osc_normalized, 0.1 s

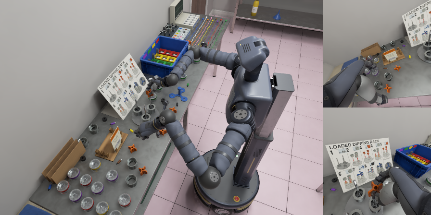R 632 -86 208, 48 29 -83, 54 -84 1, 17, tips 15 32 124, 23 64 125, 7 64 125, -10 43 56, -22 42 51. L 520 329 313, 1 -10 -100, -100 -10 0, 80, tips 15 1 124, 23 -94 125, 6 -94 125, -10 -40 66, -21 -39 59. Base. Camera 263 1006 1305, 17 -65 -74, -98 -22 -4

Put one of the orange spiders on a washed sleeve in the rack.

[-0.002, 0.001, -0.074, 0.000, 0.000, 0.000, 0.96, 0.000, 0.000, 0.000, 0.000, 0.000, 0.000, 0.000, 0.000, 0.000, 0.000, 0.000, 0.000, 0.000, 0.000, 0.000, 0.000, 0.000, 0.000, 0.000, 0.000, 0.000, -0.68, 0.000, 0.000, 0.000, 0.000, 0.000, 0.000, 0.000, 0.000, 0.000, 0.000, 0.000, 0.000, 0.000, 0.000, 0.000, 0.000, 0.000, 0.000]
